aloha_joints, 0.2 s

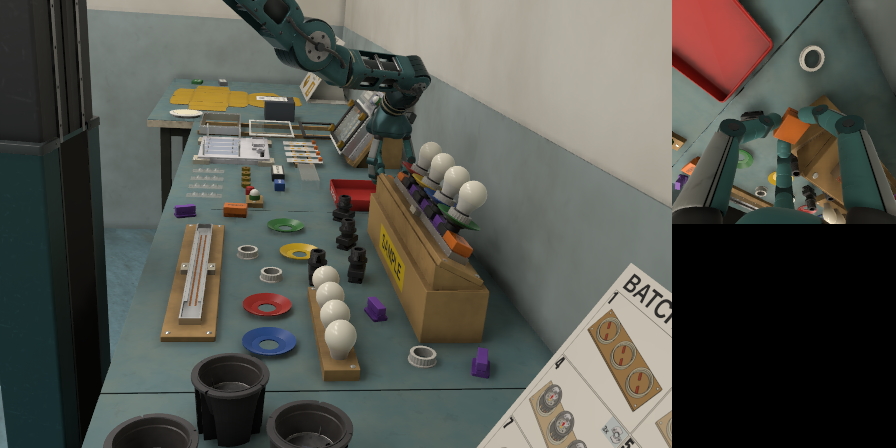R joints -36 45 39 40 -79 94, 472 373 913, 0 0 -100, 44 -90 0, 30, tips 0 -12 152, 24 14 152, -25 14 152. Torso joints 786. Base. Camera 394 -1071 1318, -1 94 -34, 100 4 7
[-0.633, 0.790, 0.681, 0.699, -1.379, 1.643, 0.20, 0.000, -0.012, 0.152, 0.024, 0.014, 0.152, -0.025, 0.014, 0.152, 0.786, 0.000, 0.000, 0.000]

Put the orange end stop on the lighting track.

[-0.633, 0.798, 0.651, 0.701, -1.363, 1.629, 0.10, 0.000, -0.010, 0.151, 0.010, 0.005, 0.147, -0.010, 0.005, 0.147, 0.809, 0.000, 0.000, 0.000]
